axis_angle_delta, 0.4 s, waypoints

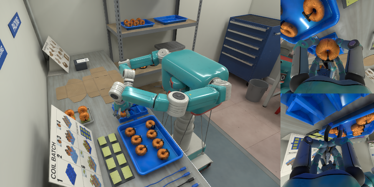R 499 -20 909, 39 61 -69, -21 79 58, 23, tips 0 -9 113, 9 0 115, 0 28 120, -13 0 119. L 542 29 928, -19 -29 -94, 95 20 -25, 56, tips 0 36 123, 35 0 123, 0 -33 122, -34 0 123. Base. Camera 795 757 1604, -37 -73 -58, -88 47 -2

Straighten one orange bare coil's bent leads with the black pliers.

right position: -0.8 -1.8 -1.3; rotation: -0.92 0.24 0.32 1.5; gripper: 0.8; thumb: 0.0 0.0 0.0; index: -0.1 0.0 -0.1; middle: 0.0 -3.0 -1.6; ring: 2.8 0.0 -2.3
left position: -0.1 0.1 0.1; rotation: -0.36 -0.02 -0.93 0.4; gripper: 4.1; thumb: 0.0 -2.0 -0.6; index: -2.7 0.6 -1.0; middle: 0.2 2.1 -0.7; ring: 2.6 0.6 -1.0
base: 0.0 0.0 0.0
